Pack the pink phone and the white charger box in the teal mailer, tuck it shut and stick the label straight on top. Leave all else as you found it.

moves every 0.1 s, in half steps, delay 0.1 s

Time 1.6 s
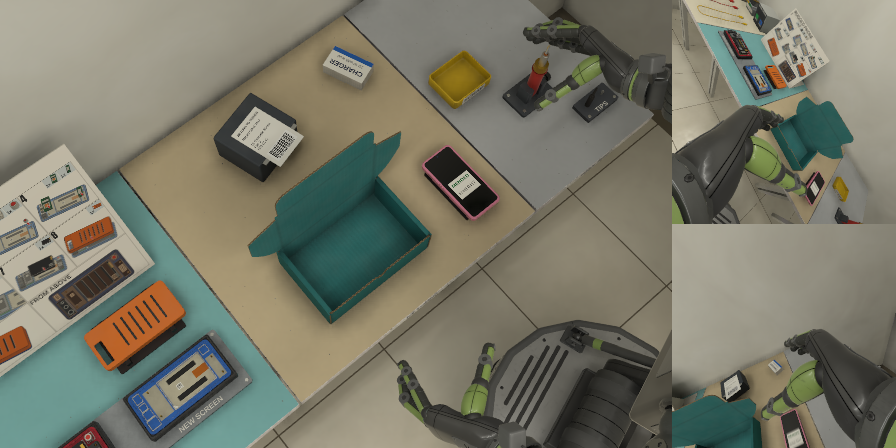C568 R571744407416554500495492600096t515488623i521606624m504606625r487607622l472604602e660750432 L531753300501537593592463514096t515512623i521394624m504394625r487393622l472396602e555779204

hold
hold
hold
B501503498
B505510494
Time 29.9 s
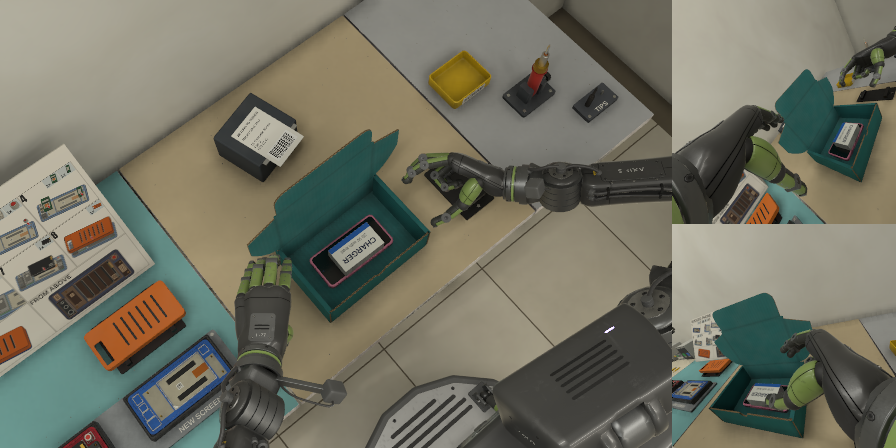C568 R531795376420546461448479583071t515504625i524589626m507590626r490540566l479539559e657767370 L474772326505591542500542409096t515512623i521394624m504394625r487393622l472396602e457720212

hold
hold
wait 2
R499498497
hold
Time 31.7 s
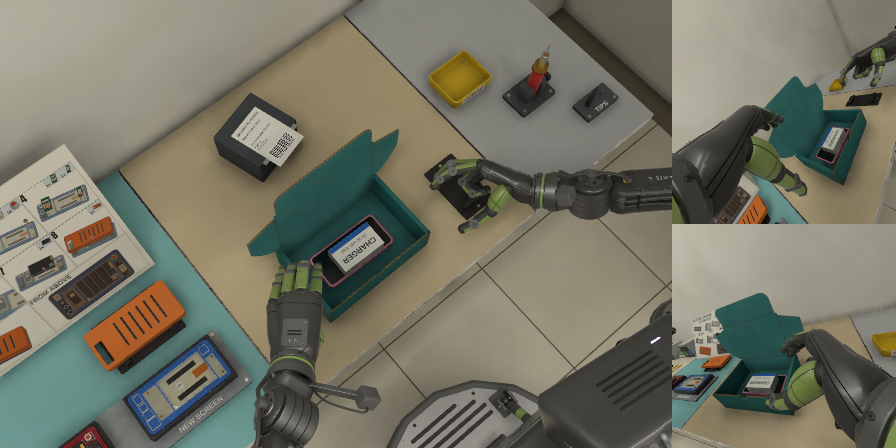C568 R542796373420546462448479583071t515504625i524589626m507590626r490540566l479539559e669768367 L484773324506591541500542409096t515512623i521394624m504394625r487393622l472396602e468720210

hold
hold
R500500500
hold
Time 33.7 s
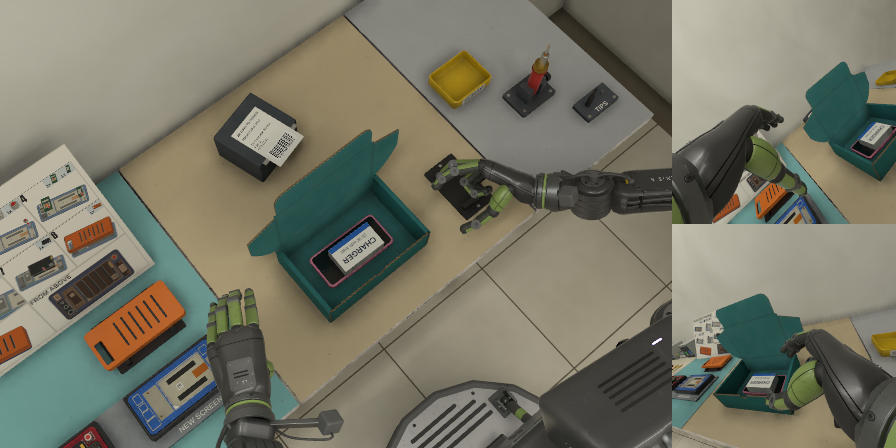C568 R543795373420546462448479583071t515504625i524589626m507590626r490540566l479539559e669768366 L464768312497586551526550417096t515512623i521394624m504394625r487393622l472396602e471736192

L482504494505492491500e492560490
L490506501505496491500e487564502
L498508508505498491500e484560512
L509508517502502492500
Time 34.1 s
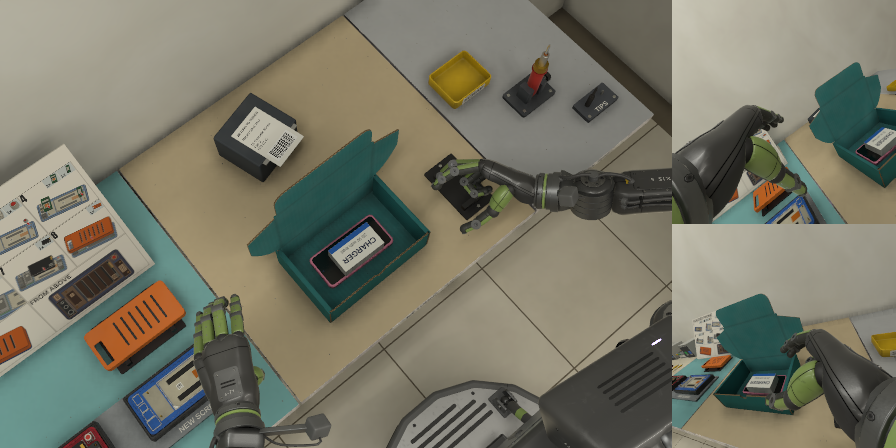C568 R543795373420546462448479583071t515504625i524589626m507590626r490540566l479539559e669768366 L461769312500584555533552421096t515512623i521394624m504394625r487393622l472396602e469748190

L516506523501506494500
Re499500502 L522506529500508496500e478544534
L529504533499510497500e474532540
L534500536498512499500e474524545
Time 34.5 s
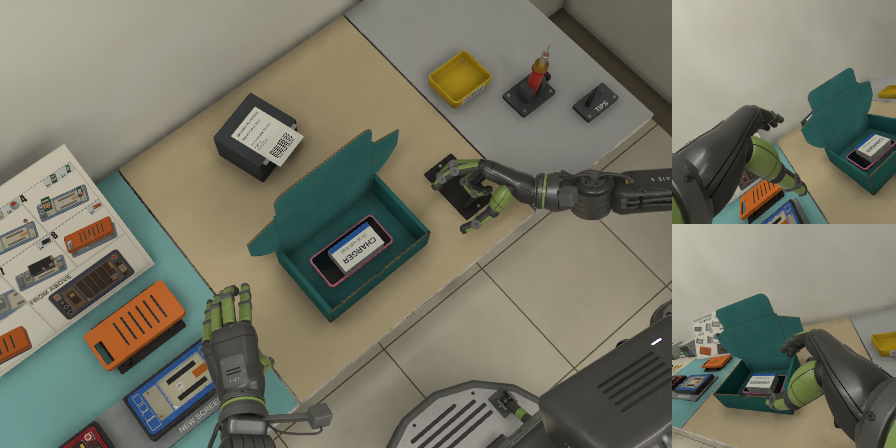C568 R543795373420546462448479583071t515504625i524589626m507590626r490540566l479539559e669768366 L465771317506583555531551420096t515512623i521394624m504394625r487393622l472396602e465760196

L537500536497514501500e475520550
L540498535497514505500e477512551
L541498533496514507500e478506550
L540496530494514506500e480496546
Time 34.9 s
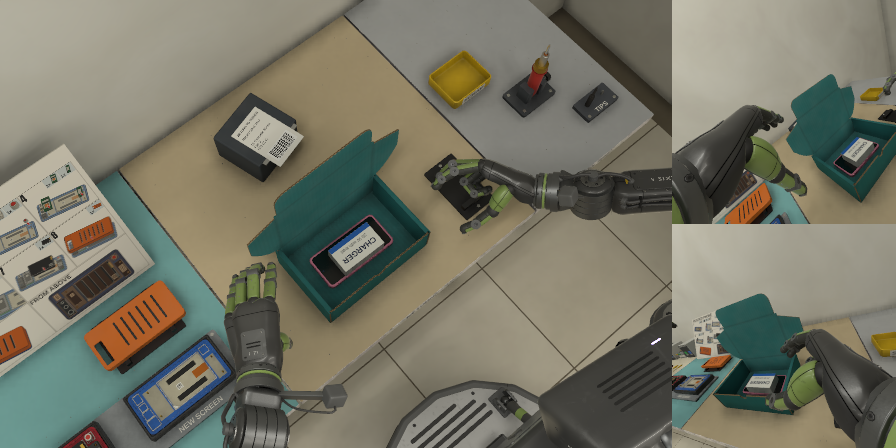C568 R543795373420546462448479583071t515504625i524589626m507590626r490540566l479539559e669768366 L474771325510585552522549416096t515512623i521394624m504394625r487393622l472396602e459764206

L537496528493514508500e482490547
L536496526494514510500e484488546
L535498520494512510500e487486541
L528496516494510510500e490482533
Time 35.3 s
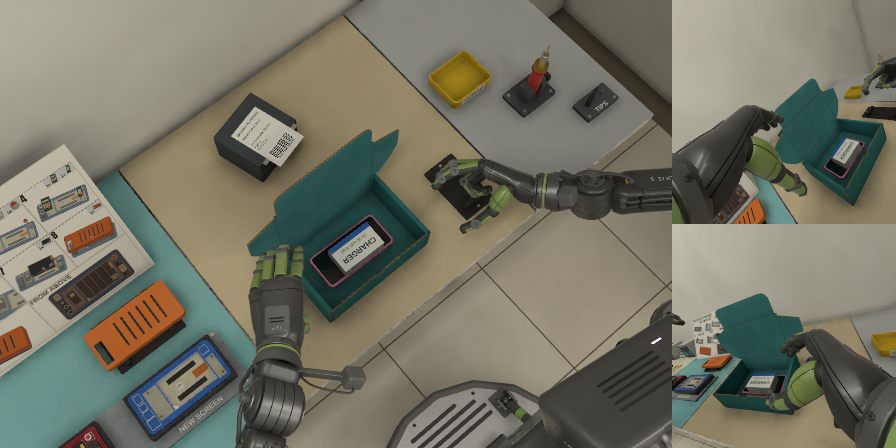C568 R543795373420546462448479583071t515504625i524589626m507590626r490540566l479539559e669768366 L482771331510588547510546412096t515512623i521394624m504394625r487393622l472396602e455762217

L522496513495508509500e492486530
L520498509496506507500e494488522
L515498506496504507500e494488518
L511498504499504506500e497490512
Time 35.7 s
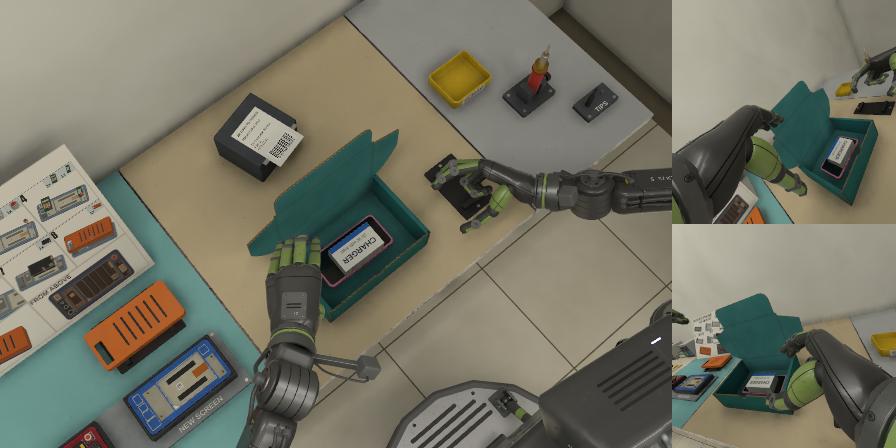C568 R544795373420546462448479583071t515504625i524589626m507590626r490540566l479539559e669768366 L486771334506590543502543410096t515512623i521394624m504394625r487393622l472396602e454759223

hold
L503498499
L501496498500500500500
hold
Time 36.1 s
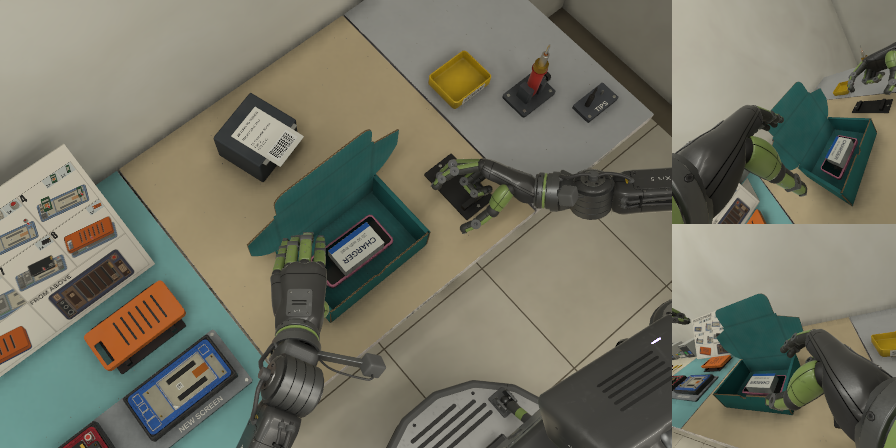C568 R543795373420546462448479583071t515504625i524589626m507590626r490540566l479539559e669768366 L487771334505591542500542409096t515512623i521394624m504394625r487393622l472396602e453758225

hold
hold
Lt514491502i501494498m500497500
Lt545465498i502482491m500486497r499494498l499499499
Lt559434481i504473484m500477494r498484493l497496498
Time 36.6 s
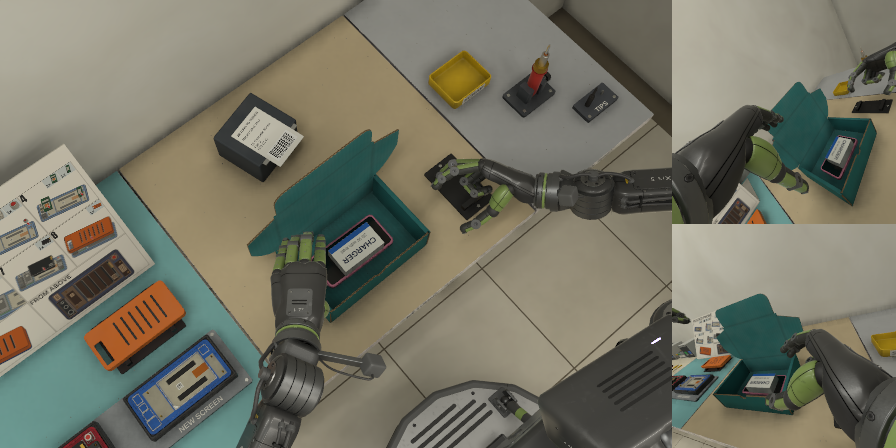C568 R543795373420546462448479583071t515504625i524589626m507590626r490540566l479539559e669768366 L487771334505591542500542409096t524507625i522392623m504392625r487393622l472396602e453758225

Lt541414461i505470477m500466485r496469483l493489492
Lt501418454i503481483m500472484r497476485l490481483
Lt479447468i502490490m500479484r497481484l492487488
Lm501489490r498490490l495494493
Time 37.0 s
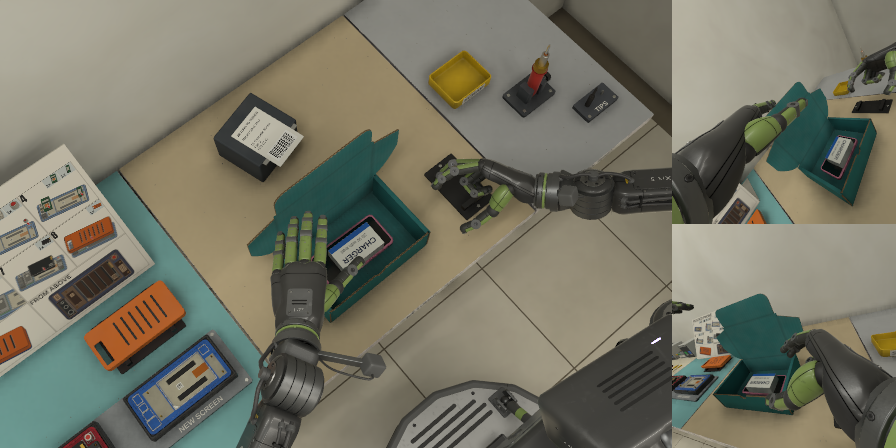C568 R543795373420546462448479583071t515504625i524589626m507590626r490540566l479539559e669768366 L487771334505591542500542409037t574411581i526363604m504355610r484363606l464383592e453758225

Lt489492497i501496495l497497496
Lt495497499
Rt514508501i501508499m500503500r500500501 Li500497496
Rt542531495i502525493m500517501r500500513l500499503 Ll500500499
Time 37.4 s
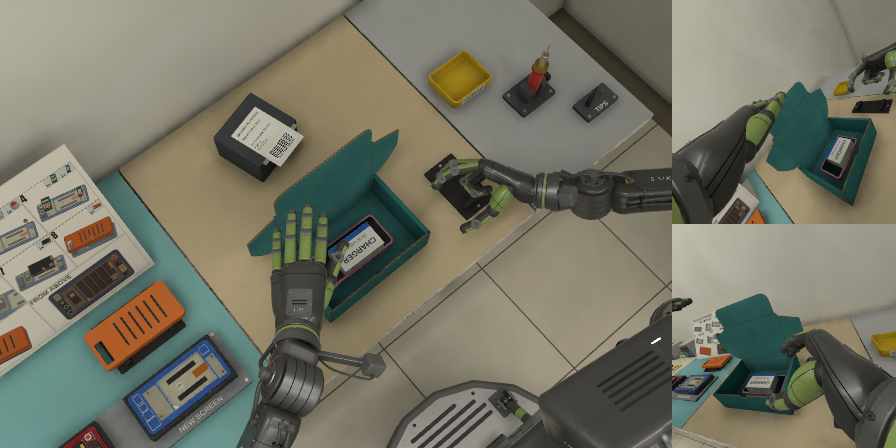C568 R543795373420546462448479583071t515504625i524590626m507590626r490540566l479539559e669768366 L487771334505591542500542409028t556397575i527361602m505347602r482355597l461380589e453758225

Rt555556479i502538485m499542493r497523546l497505526
Rt539573461i502540477m498550483r491573549l489535544
Rt498573454i501525483m498538481r493603514l477571528 Ll499495494
Rt483548468i500512490r496576490l482572502 Ll499495494
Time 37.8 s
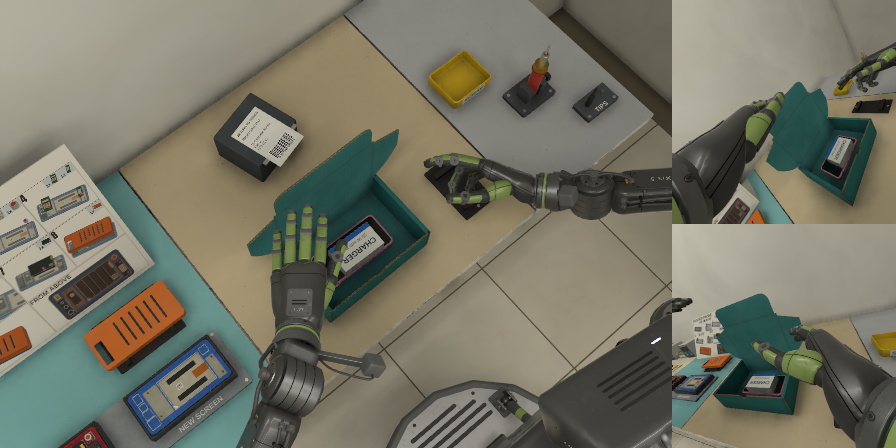C568 R543795373420546462448479583051t576569598i526633607m505637616r484585621l470555598e669768366 L487771334505591542500542409027t555396575i526360602m505347602r482355597l461382591e453758225

Rt486521485i500508492m499509492l495546486
Rt492506496m500506495r500510491l501517489
Rm500505496r500507493l501508493 L501500503
R495494504495502501500m500503497l501505495 L503502530
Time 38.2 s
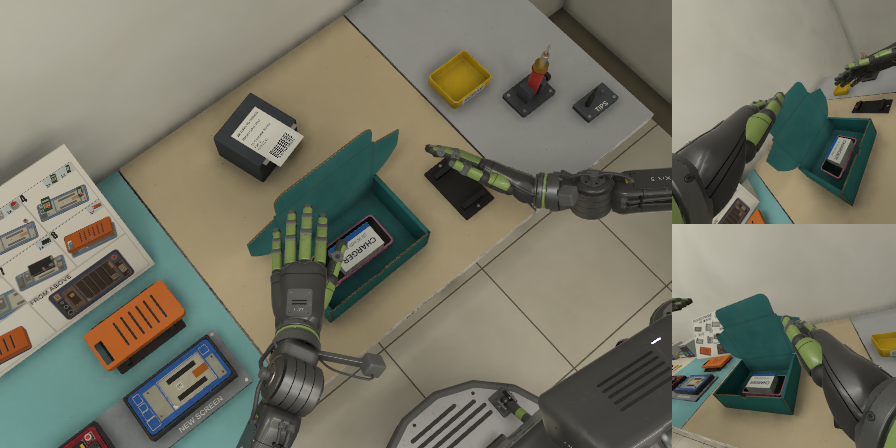C568 R543795373420546462448479583030t557603575i526643597m504652604r483642601l460619590e669768366 L487771334505591542500542409027t555396575i526360602m505347602r482355597l461380589e453758225

R491490511492502502500 L505502563
R488488516489502503500 L505504591
R487488518488502505500 L507506604500498500500
R488488516488502505500 L508506609
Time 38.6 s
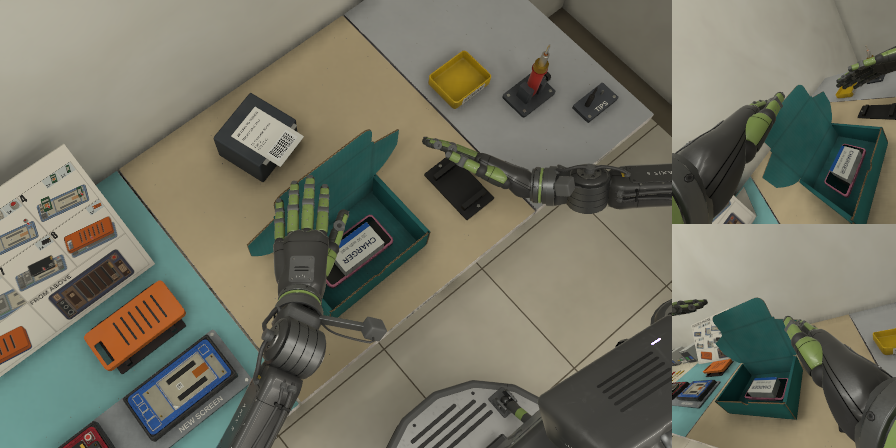C568 R541794375419542460450484585030t555604574i526644597m504654602r483645597l460623585e668768367 L488772349505591542500542409027t555396575i526360602m505347602r482355597l461380589e452759238

R489488515489504503500 L508506605e516500604
R488486512487504502500 L511514592503498502500e519504587
R488488512487502502500 L511524572507498504500e516514560
R487488514489502503500 L512536535509500505500
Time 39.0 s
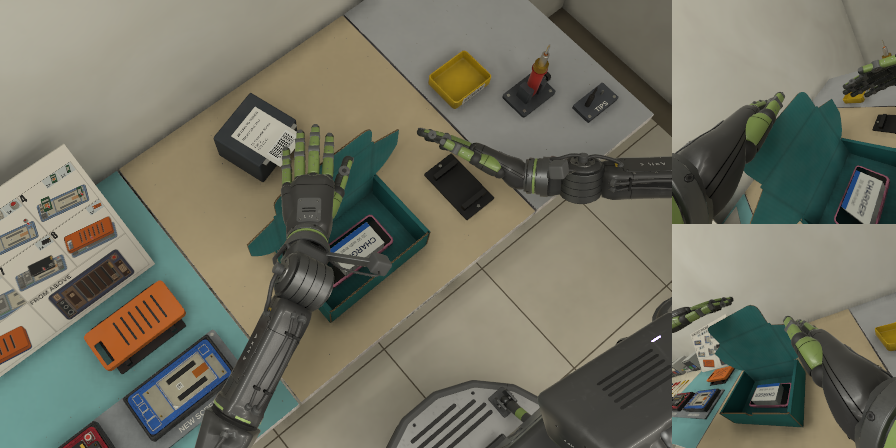C568 R539791379417537458452491587030t555604574i526644597m504654602r483645597l460623585e665768369 L490775371504591542501542409027t555396575i526360602m505347602r482355597l461380589e455760259

R488488512489504503500 L513540501509500505500
R488486512489504503500 L517536480509500505500
R488486512489502503500 L518530473508500507500
R487488514488502505500 L520532470506500506500i500498497
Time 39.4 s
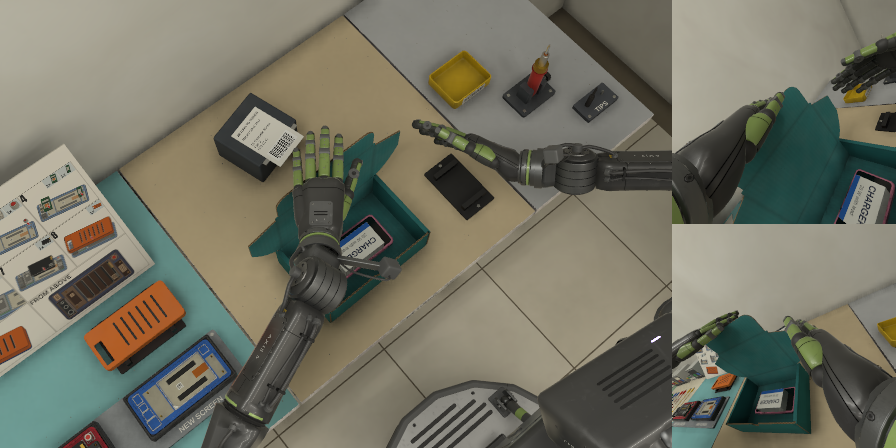C568 R536789382415531457454497589030t555604574i526644597m504654602r483645597l460623585e663768371 L493782372500588548499548412028t555396575i526358600m505347602r482355597l461380589e456766262

R486488515488504505500 L523540469506498506500i501498498
R485490514489504503500 L524552467510498511500i501499499
R486488515489502503500 L522566466513500517500i501501501
R486488515487502502500 L513580478515498518500i501501501l500498497
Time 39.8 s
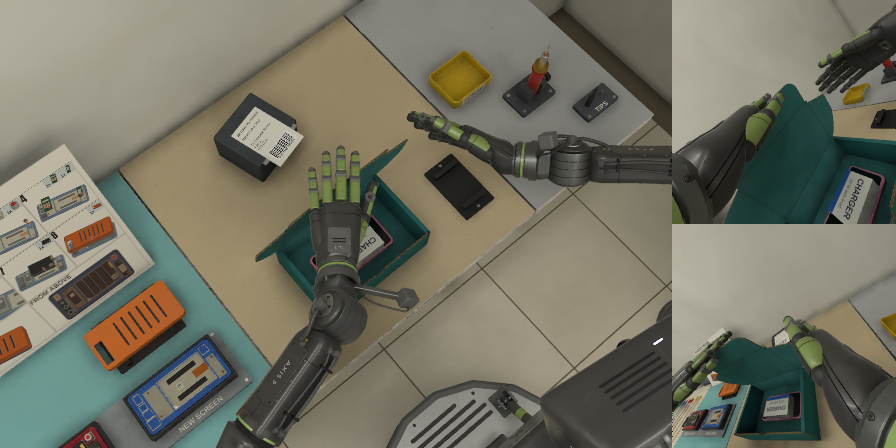C568 R534787385414525456456504590030t555604574i526644597m504654602r483645597l460623585e660768373 L499787365494582557494557418031t555396575i527352592m505347602r482355597l460378587e456774257

R485490517487504502500 L502594492516498516500i500503503
R483492518489504503500 L492586507517498515500i500503503
R485490517488502505500 L487564511517498515500i500503502l499498496e524560482
R487488514488502505500 L486544513514498515500i500503502l500501500
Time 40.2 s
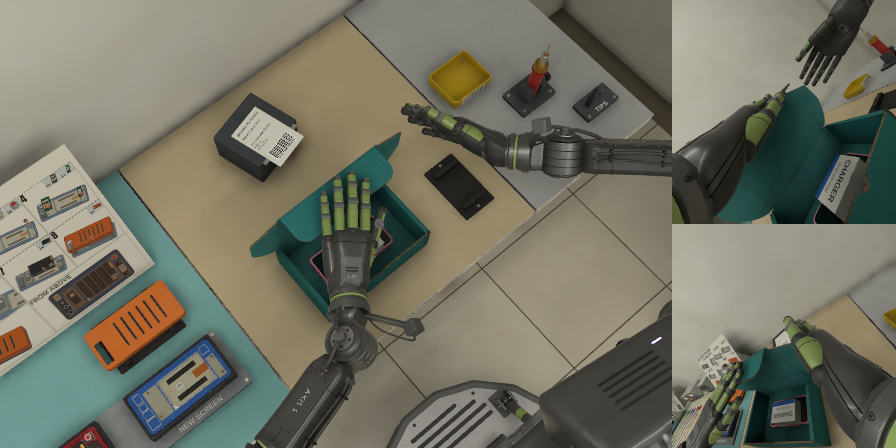C568 R530784389412519456457511590030t555604574i526644597m504654602r483645597l461623585e658767375 L499802365484571569487568427030t555396575i528355595m505347602r482355597l461379588e460791250

R488486512489504503500 L488530509512500512500i499502501l499498497
R487488514489504503500 L498500499498500499500i500501499
R487488514489502503500 L506468485482498487500i500499497
R486488515487502502500 L502440476477498480500i500498496l500499497
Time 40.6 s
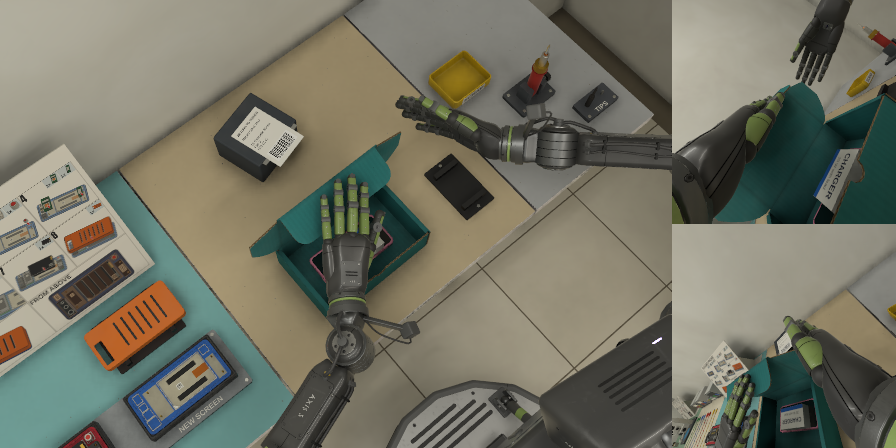C568 R528782392411513456459518589030t555604574i526644597m504654602r483645597l460623585e655767376 L499804366481567572484570431029t555396575i527357598m505347602r482355597l460378587e463796249

R487488514487502502500 L493426468478500474500i500498495l500501500
R488486512489504503500 L471418462488498470500i500497494
R489486510489504503500 L451416460495496469500l500501500
R488488512489502503500 L442424464499494467500i500501501l499497496e480440442
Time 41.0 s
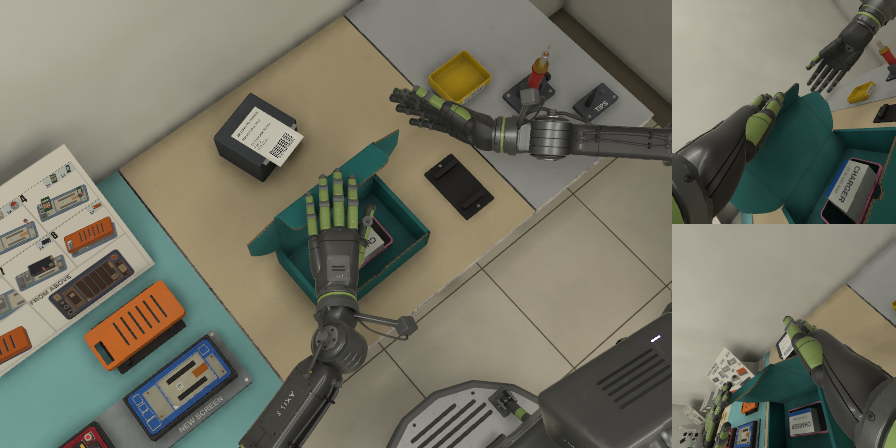C568 R525780396410508457460526588030t555604574i526644597m504654602r483645597l461623585e652765378 L495789359494578563498563422030t555396575i527355593m505347602r482355597l461381590e456781247

R487486514488502505500 L444434469501492466500i500502504e487450446
R487488514488504505500 L450450478502492464500
R487490514489504503500 L461464484502494464500l500497496
R489488515489502503500 L468474491501494463500
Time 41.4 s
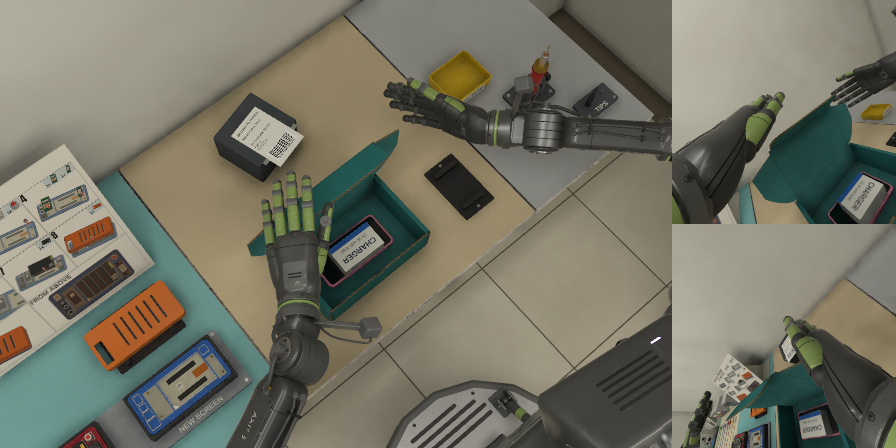C568 R522778399409501458461532586030t555604574i526644597m504654602r483645597l461623585e649763380 L484777353511577563519561423030t555396575i527356596m505347602r482355597l460380589e453771236

R489486515489502503500 L472480493501492463500
R488486512489504503500 L475486495502492464500
R488488512489504503500 L475492495502492464500
R493492508492502502500 L477494496501492463500
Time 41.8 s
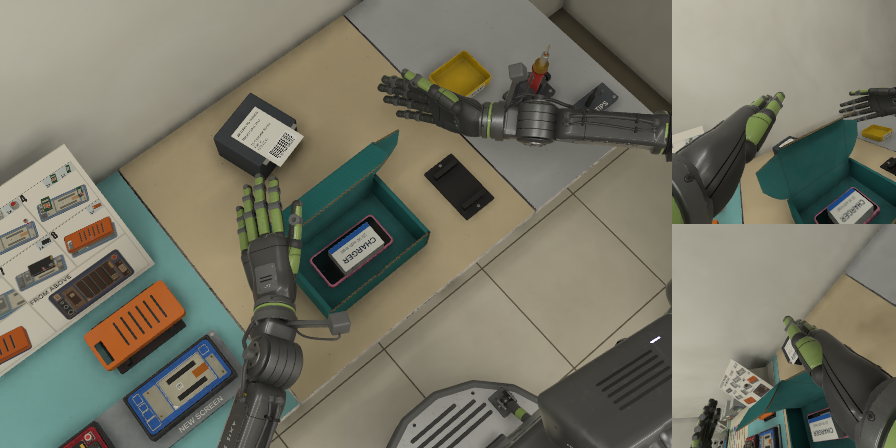C568 R519775402408496460462539584030t555604574i526644597m504654602r483645597l461623585e646761381 L479773352527571565539554425030t555396575i527356596m505347602r482355597l461379588e453770231

L479496500501492463500
L481496501502492464500
L482500499501492466500
L484500500501492466500
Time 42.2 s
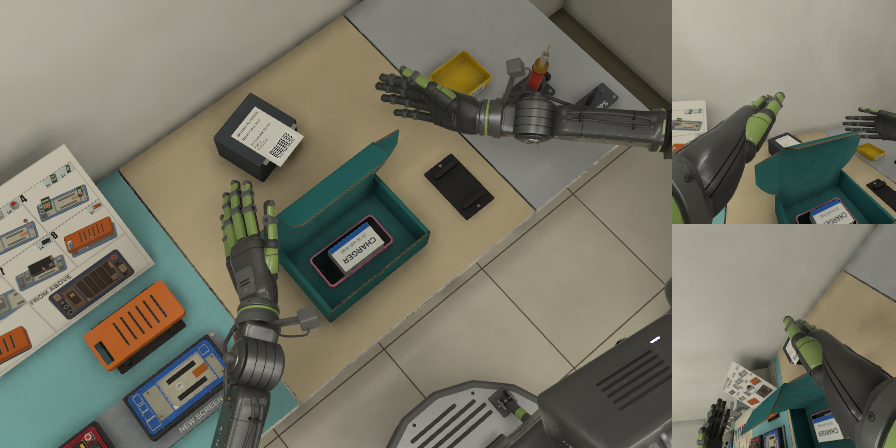C568 R519774403408494461462541583030t555604574i526644597m504654602r483645597l461623585e645760382 L475772353541561568556542429030t555396575i527356596m505347602r482355597l461379588e454771229

L483502502501494463500
L485502503501494463500
L486504501502492464500
L487504502502492464500
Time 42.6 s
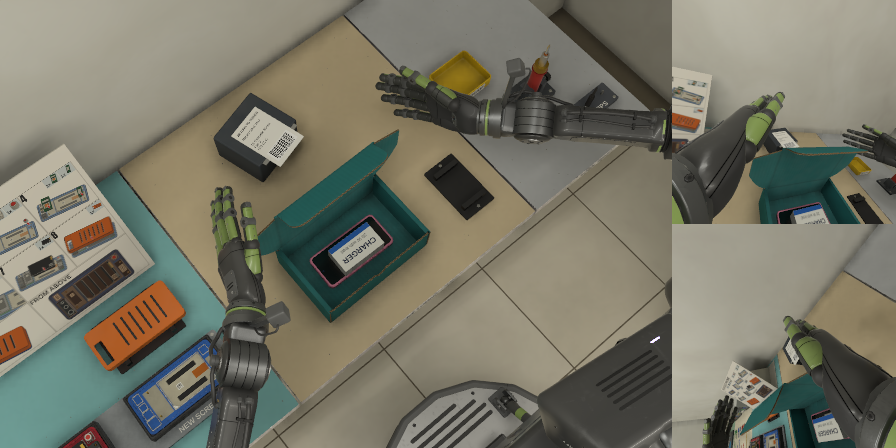C568 R519774403408494461462541583030t555604574i526644597m504654602r483645597l461623585e645760381 L471772353552548571569525432030t555396575i527356596m505347602r482355597l461379588e454773229

L486504501502492464500
L486502501501492466500e502508497
L487504502501492463500e502506501
L487504502501492463500
